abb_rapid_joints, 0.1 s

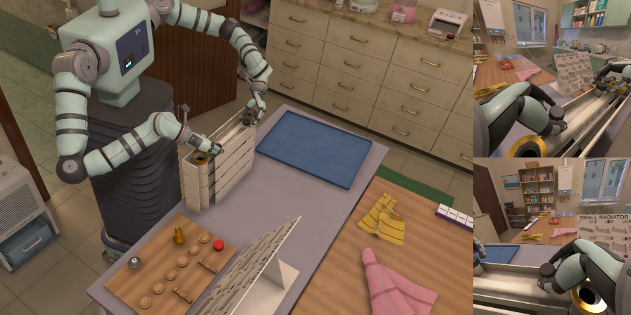R joints 20 51 -33 128 37 -70 125, 451 -154 1096, 32 66 -67, 90 -44 0, 19, tips 13 17 104, 13 62 105, 5 36 62. L joints 58 44 -62 86 118 -42 28, 496 16 1096, -37 -64 -67, -87 50 0, 20, tips 13 -16 104, 13 -62 105, 5 -36 62. Torso joints 408. Base. Camera 821 -1034 1968, -23 68 -69, 93 36 4
T_ROB_R: MoveAbsJ [19.7,51.3,-33.0,128.5,37.5,-70.0,124.8], vmax, fine, tool0;
T_ROB_R: g_MoveTo 19.4;
T_ROB_R: Set_thumb [12.5,17.1,104.1];
T_ROB_R: Set_index [12.5,61.9,105.2];
T_ROB_R: Set_middle [5.1,36.2,62.0];
T_ROB_L: MoveAbsJ [58.0,43.6,-61.6,85.5,117.7,-42.0,28.4], vmax, fine, tool0;
T_ROB_L: g_MoveTo 20.0;
T_ROB_L: Set_thumb [12.6,-16.5,104.4];
T_ROB_L: Set_index [13.0,-61.9,105.1];
T_ROB_L: Set_middle [5.1,-36.3,62.1];
Set_torso [408.0];
Set_base [0.0,0.0,0.0];

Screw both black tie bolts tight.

T_ROB_R: MoveAbsJ [22.2,57.6,-34.7,125.1,44.5,-56.0,112.7], vmax, fine, tool0;
T_ROB_R: g_MoveTo 19.5;
T_ROB_R: Set_thumb [12.3,16.9,104.1];
T_ROB_R: Set_index [12.5,60.9,105.2];
T_ROB_R: Set_middle [4.9,36.3,62.3];
T_ROB_L: MoveAbsJ [61.1,48.1,-69.2,93.2,99.0,-29.0,48.9], vmax, fine, tool0;
T_ROB_L: g_MoveTo 20.1;
T_ROB_L: Set_thumb [12.4,-16.3,104.4];
T_ROB_L: Set_index [13.2,-61.0,105.1];
T_ROB_L: Set_middle [4.7,-36.6,61.7];
Set_base [0.0,0.1,0.0];
